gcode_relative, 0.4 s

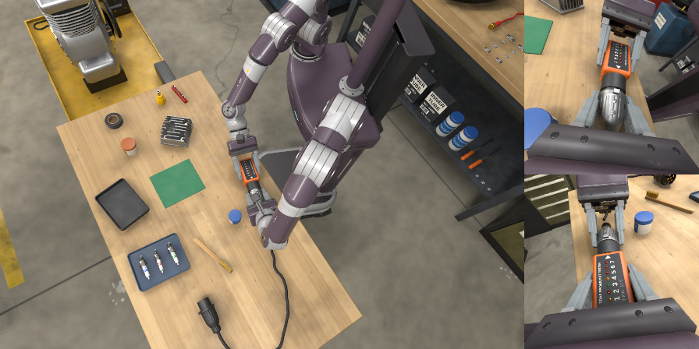R 340 227 28, -13 81 -57, 99 16 0, 56. L 327 313 26, 4 -80 -60, -99 -14 11, 44. Base. Camera 465 681 1060, -15 -39 -91, -98 18 9

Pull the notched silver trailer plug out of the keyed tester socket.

T1 G91 G1 X-0.3 Y0.2 Z0.0 A0.0 B0.0 C-0.3 S45.9
T2 G91 G1 X-0.9 Y1.6 Z0.1 A0.0 B-0.4 C0.3 S34.3
